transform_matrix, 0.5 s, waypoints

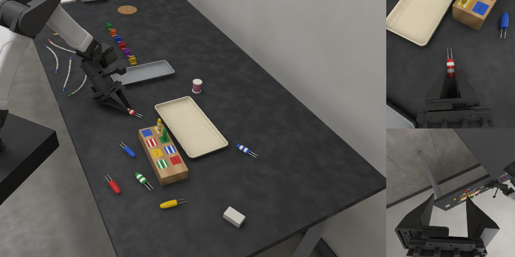R 251 -87 129, 21 69 -69, -57 66 49, 75. L 269 655 18, 61 -8 -79, -12 -99 1, 17. Camera 750 -98 780, -22 69 -69, 92 38 8
right matrix: -0.792 -0.573 0.210 0.251 -0.295 0.660 0.691 -0.087 -0.535 0.485 -0.692 0.129; gripper: 0.075
left matrix: 0.783 -0.118 0.610 0.269 -0.089 -0.993 -0.076 0.655 0.615 0.005 -0.788 0.018; gripper: 0.017

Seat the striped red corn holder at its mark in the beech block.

right matrix: -0.792 -0.574 0.209 0.250 -0.295 0.660 0.691 -0.087 -0.535 0.485 -0.692 0.129
left matrix: 0.793 -0.205 0.574 0.292 -0.225 -0.974 -0.037 0.658 0.566 -0.100 -0.818 0.057; gripper: 0.013
